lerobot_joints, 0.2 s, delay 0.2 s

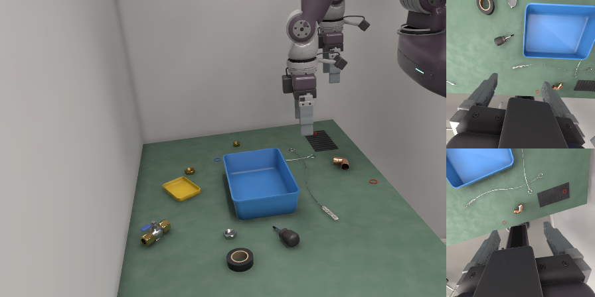R joints -15 11 21 126 0 22 15, 330 -117 1100, 0 0 -100, 0 -100 0, 94. L joints -5 27 21 101 0 31 5, 442 155 1071, 0 0 -100, 0 -100 0, 94. Torso joints 866. Base. Camera 551 1115 1476, 8 -90 -43, -99 -4 -10
{"right_j1.pos": -15.1, "right_j2.pos": 11.1, "right_j3.pos": 20.9, "right_j4.pos": 125.7, "right_j5.pos": 0.0, "right_j6.pos": 22.4, "right_j7.pos": 15.1, "right_grip.pos": 100, "left_j1.pos": -5.0, "left_j2.pos": 27.3, "left_j3.pos": 21.2, "left_j4.pos": 100.7, "left_j5.pos": 0.0, "left_j6.pos": 30.8, "left_j7.pos": 5.0, "left_grip.pos": 100, "t1.pos": 866.2, "forward.pos": 0.0, "left.pos": 0.0, "turn_left.pos": 0.0}

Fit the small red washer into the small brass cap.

{"right_j1.pos": -15.1, "right_j2.pos": 10.9, "right_j3.pos": 20.9, "right_j4.pos": 125.9, "right_j5.pos": 0.0, "right_j6.pos": 22.3, "right_j7.pos": 15.0, "right_grip.pos": 100, "left_j1.pos": -5.1, "left_j2.pos": 27.1, "left_j3.pos": 21.3, "left_j4.pos": 100.9, "left_j5.pos": 0.0, "left_j6.pos": 30.7, "left_j7.pos": 5.1, "left_grip.pos": 100, "t1.pos": 866.2, "forward.pos": 80.3, "left.pos": 93.2, "turn_left.pos": 0.0}
